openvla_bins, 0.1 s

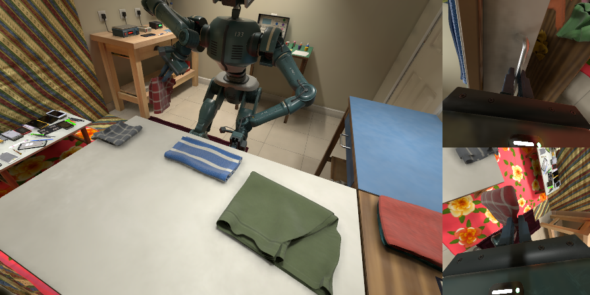R -250 -303 900, -63 48 61, -63 -77 -4, 11. L 33 57 896, -38 79 -48, 7 54 84, 10. Base. Camera 1275, 7 -78 -62

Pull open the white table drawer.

128 128 128 128 128 128 20 129 126 130 128 128 128 0 128 128 128
